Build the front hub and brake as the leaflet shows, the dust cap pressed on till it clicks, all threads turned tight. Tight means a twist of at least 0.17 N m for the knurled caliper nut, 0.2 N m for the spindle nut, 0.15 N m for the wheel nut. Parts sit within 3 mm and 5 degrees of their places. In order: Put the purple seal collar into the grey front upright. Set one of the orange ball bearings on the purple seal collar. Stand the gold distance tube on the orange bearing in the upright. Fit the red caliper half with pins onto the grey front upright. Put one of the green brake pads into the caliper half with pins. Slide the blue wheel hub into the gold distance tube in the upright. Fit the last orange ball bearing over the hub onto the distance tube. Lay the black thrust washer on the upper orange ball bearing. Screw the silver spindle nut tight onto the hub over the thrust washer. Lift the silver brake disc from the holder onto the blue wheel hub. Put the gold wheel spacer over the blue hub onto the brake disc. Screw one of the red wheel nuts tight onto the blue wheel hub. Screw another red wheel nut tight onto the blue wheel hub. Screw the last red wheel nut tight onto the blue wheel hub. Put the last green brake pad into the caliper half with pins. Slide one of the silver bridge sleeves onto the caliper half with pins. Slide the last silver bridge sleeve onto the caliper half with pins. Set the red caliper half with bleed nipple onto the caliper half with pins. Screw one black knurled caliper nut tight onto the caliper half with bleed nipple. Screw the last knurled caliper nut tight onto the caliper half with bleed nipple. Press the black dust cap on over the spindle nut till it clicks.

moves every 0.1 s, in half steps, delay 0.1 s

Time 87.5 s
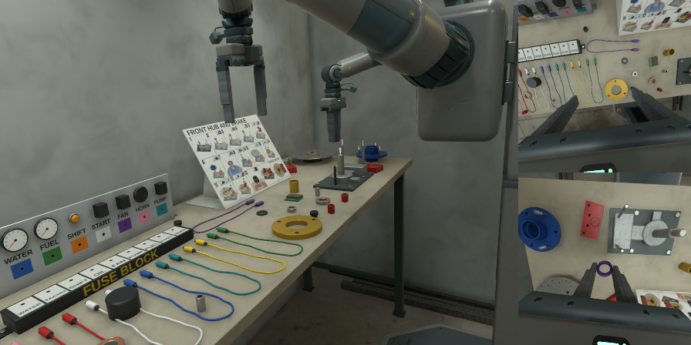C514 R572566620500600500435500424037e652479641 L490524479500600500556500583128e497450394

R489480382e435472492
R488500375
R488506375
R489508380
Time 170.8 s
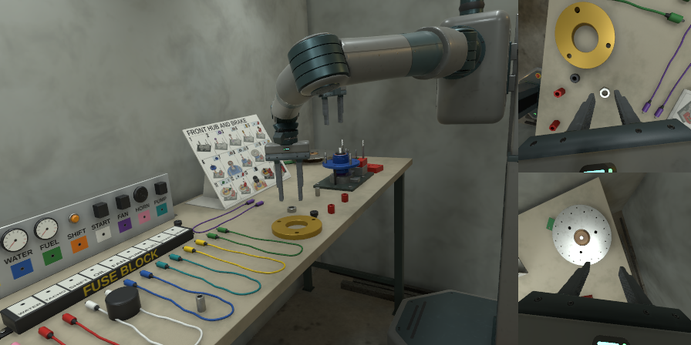C514 R583558681500600500590500543069e667476691 L516591513500600500401500517046e530496433

hold
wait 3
L502496502
hold
hold
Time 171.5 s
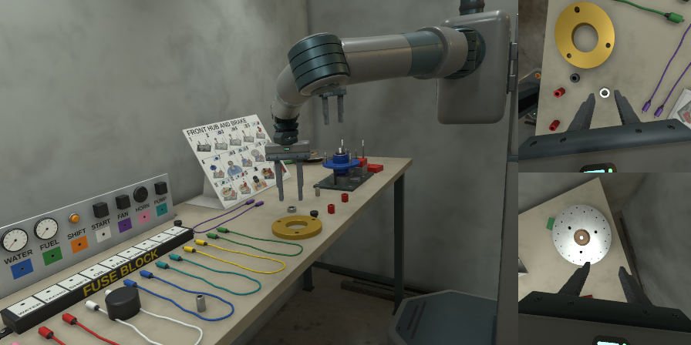C514 R583558681500600500590500543069e667476691 L516591513500600500401500517046e530496433

L502498500
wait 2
L504518501e493500511
L502536500
L502546500
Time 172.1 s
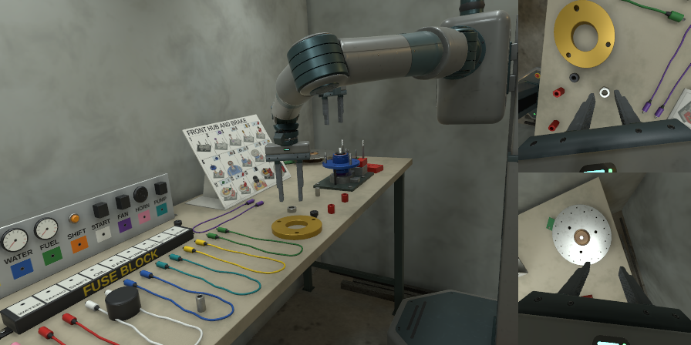C514 R583558681500600500590500543069e667476691 L516593513500600500401500517046e529496434

L502544500
L502530498
hold
hold
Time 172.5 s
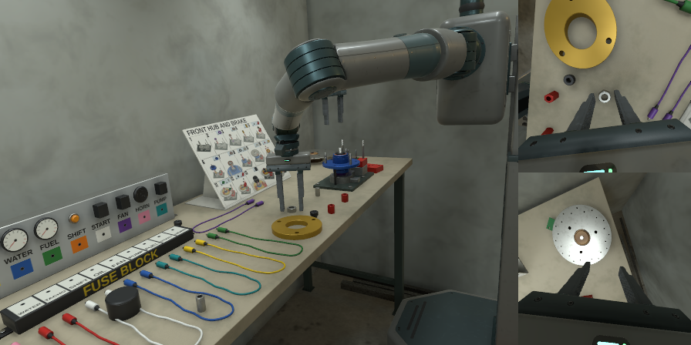C514 R583558681500600500590500543069e667477691 L516600513500600500401500517046e528499436

hold
L502498500500500500460
L502498500500500500460
L502498500500500500460
L502498498500500500490
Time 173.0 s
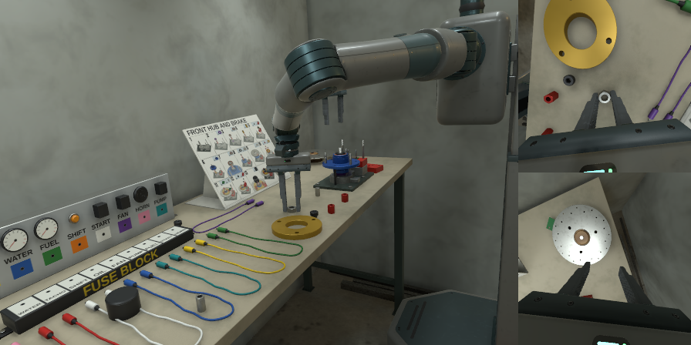C514 R583558681500600500590500543069e667477691 L516600513500600500401500517026e528499436

L502494498500500500490
L502478498500500500490
L502456500
L504424502500496500500
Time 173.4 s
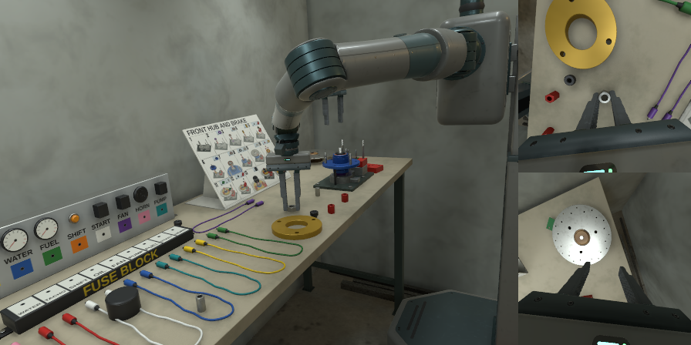C514 R583558681500600500590500543069e667477691 L516598513500600500402500517026e528499435

L511402511500492500500
L532404534500474500500e492464515
L553420561500454500500e476466547
L570440581498438500500e462472580
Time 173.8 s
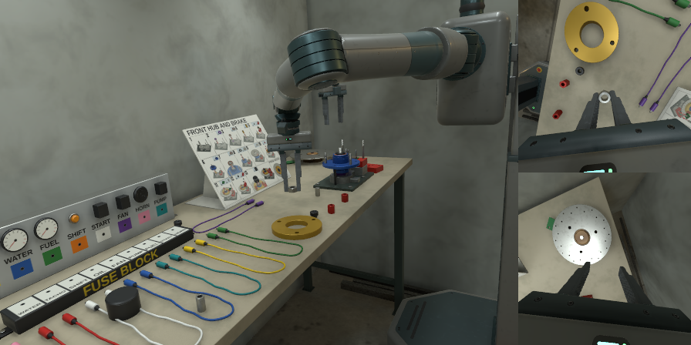C514 R583558680500600500590500543069e667477691 L519583517499600501400499508026e529494434

L577454594498430498500e456476595
L582462597500426498500e456480605
L584466597500424498500e460480612
L586466598502424500500e465480619
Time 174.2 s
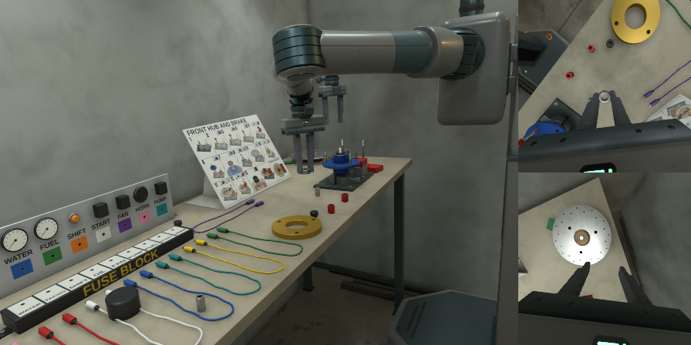C514 R583558681500600500590500543069e667477690 L530575531500600500404500471026e522489449

L584466597502424500500e472476627
L584464599500424500500
L584466597500424498500
L584464597500424498500
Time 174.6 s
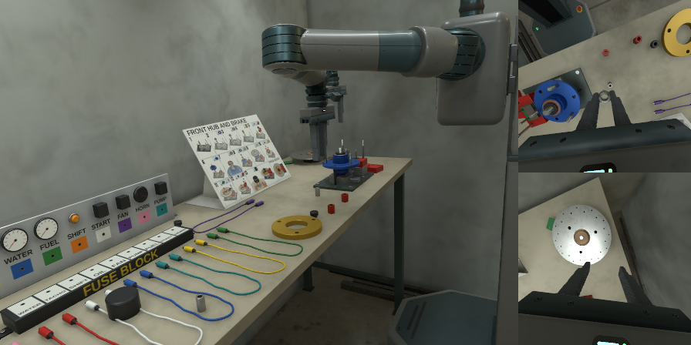C514 R583558681500600500590500543069e667477690 L546569551500600500432499427026e517485471

L583466595502426500500
L579468593502428500500e508474630
L574474586502432500500e515476623
L558490568500446498500e516488599
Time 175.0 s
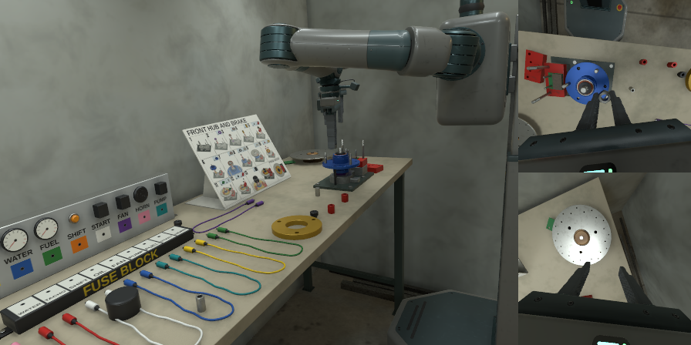C514 R583558681500600500590500543069e667477690 L560563569500600500470500405026e516481495

L542506548500462498500
L523510525502478498500
L511506507502490500500
L502500498
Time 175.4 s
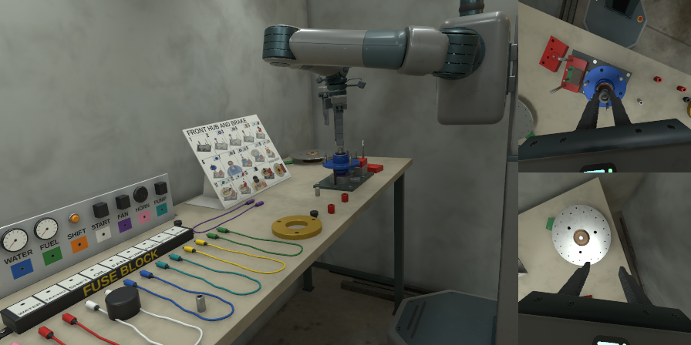C514 R583558681500600500590500543069e667477691 L567564577500600500492500400026e518479510

hold
hold
hold
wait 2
L499498496
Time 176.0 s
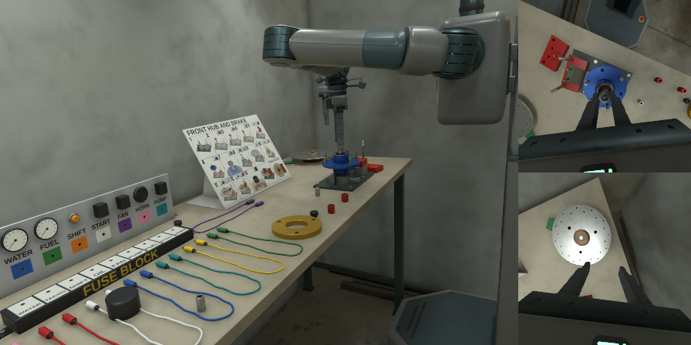C514 R583558681500600500590500543069e667477691 L567564577500600500493500400026e518479510

hold
hold
hold
L502506496
L504514497
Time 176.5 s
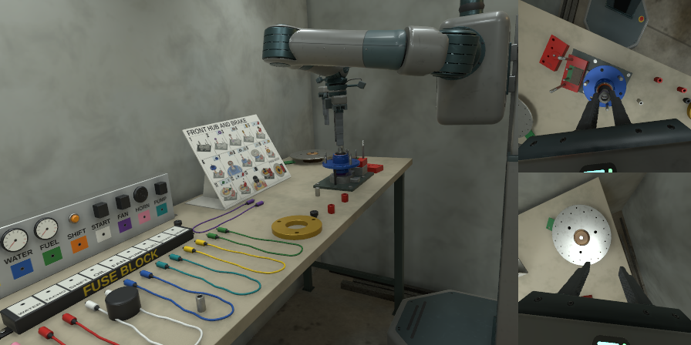C514 R583558681500600500590500543069e667477691 L567564577500600500493500400026e518479510

L504520497
L502520496
L502520496
L500518498
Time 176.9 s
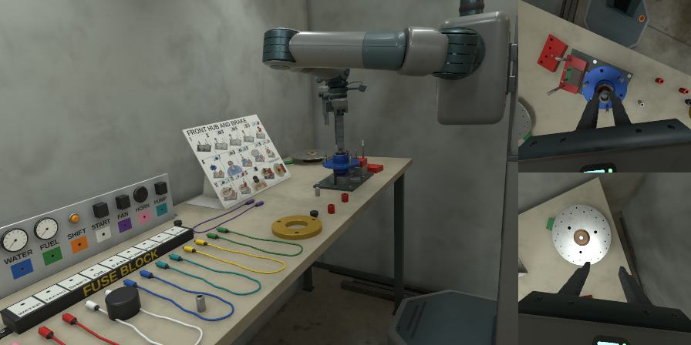C514 R583558681500600500590500543069e667477691 L568567577500600500493500400026e518481510

L500512498
L500504498
hold
hold
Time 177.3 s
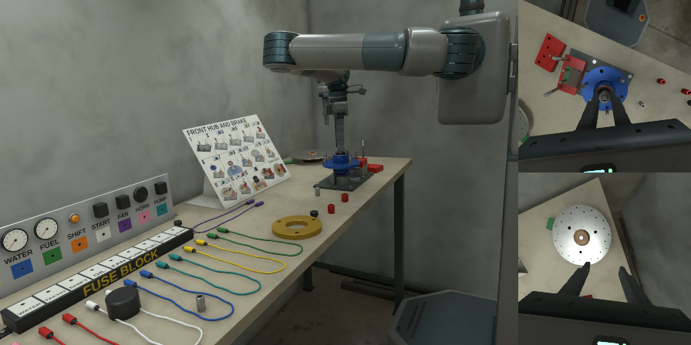C514 R583558681500600500590500543069e667476691 L568569577500600500493500400026e518483511

L500502498500548500500
L502502498500596500500e500504502
L502502498500630500500
L502502498500638500500e498500498
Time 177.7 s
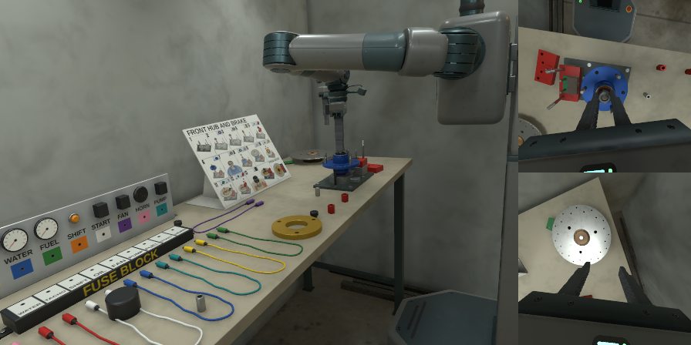C514 R583558681500600500590500543069e667477691 L568569577500600500460500409026e518483511

L502502498500640500500
L502502498500642500500
L502502498500642500500e500504502
L502502498500642500500
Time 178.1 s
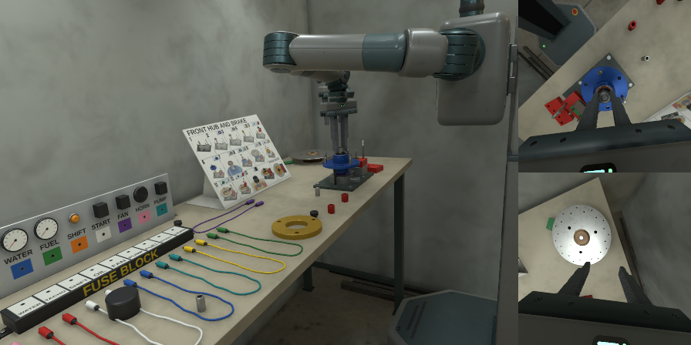C514 R583558681500600500590500543069e667477690 L568569577500600500405500470026e518483511

L502502498500642500500e500500502
L502502498500642500500
L502502498500642500500
L502502498500642500500e498504498
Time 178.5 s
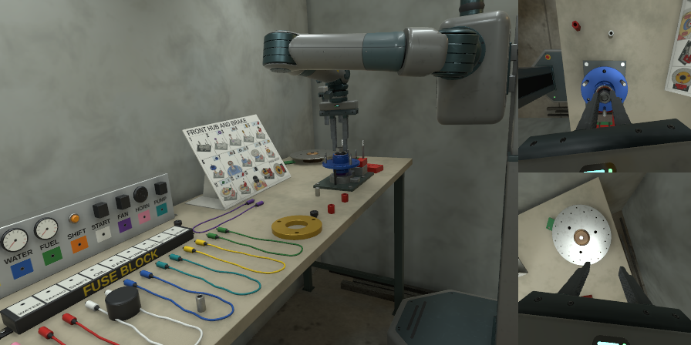C514 R583558681500600500590500543069e667476691 L568569577500600500415500553026e518483511

L502502498500642500500
L502502498500640500500e498500498
L502502496500640500500
L502502496500642500500
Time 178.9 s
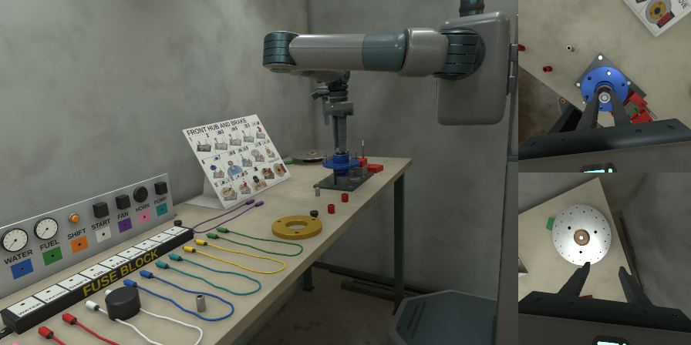C514 R583558681500600500590500543069e667477691 L568569577500600500485500599026e518483511

L502502496500642500500e500502500
L502502496500642500500
L502502496500642500500
L501502496500642500500e500500500
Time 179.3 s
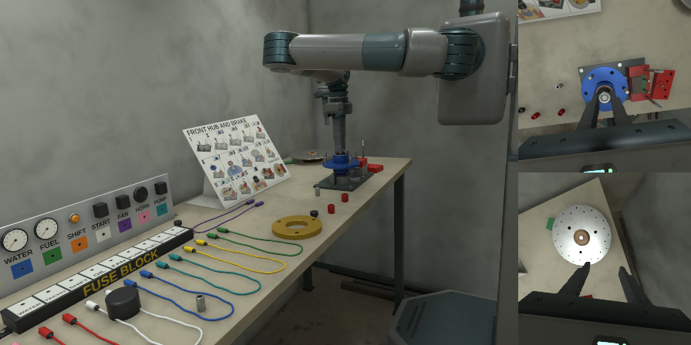C514 R583558681500600500590500543069e667477691 L568569577500600500565500576026e518483511

L500502498500642500500
L500502498500640500500
L500502498500640500500
L500502498500634500500e500506502
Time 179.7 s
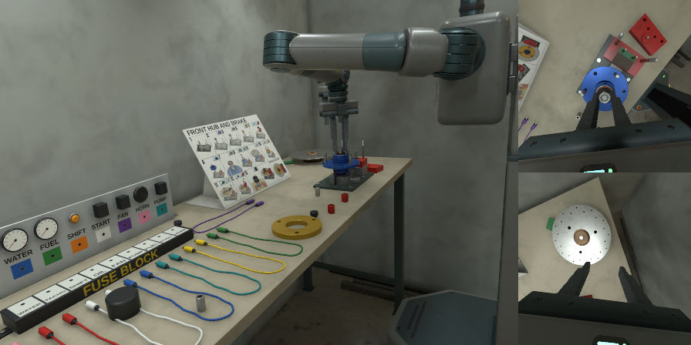C514 R583558681500600500590500543069e667477691 L568569577500600500600500500026e518483511

L500502498500594500500
L500502498500548500500
hold
hold
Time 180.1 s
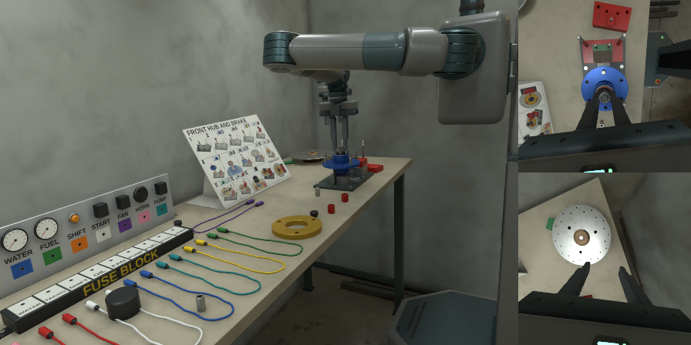C514 R583558681500600500590500543069e667476691 L568570577500600500587500451026e518483511

hold
L500502498500500500512
hold
hold
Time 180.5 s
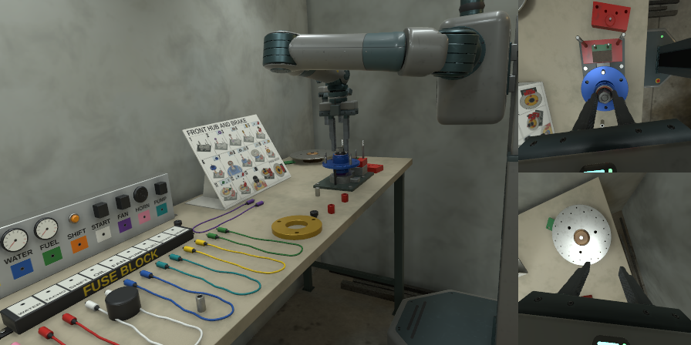C514 R583558681500600500590500543069e667477691 L568570577500600500587500451038e518483511

L502498496
L502498496500494500500
L502498496500454500500
L500498498500410500500e502498502
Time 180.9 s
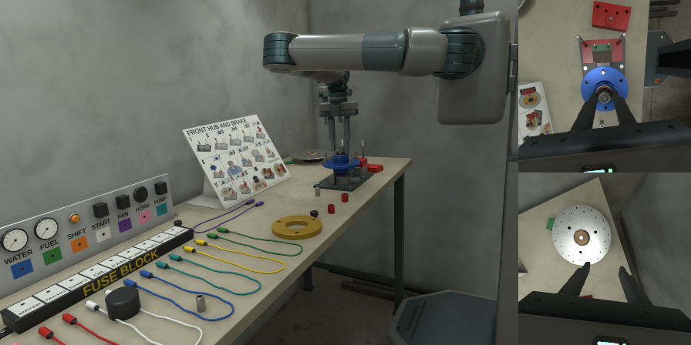C514 R583558681500600500590500543069e667476691 L568570577500600500588500453038e518483511

L500498498500378500500
L500498498500368500500
L502498498500366500500
L500498498500366500500e502500502
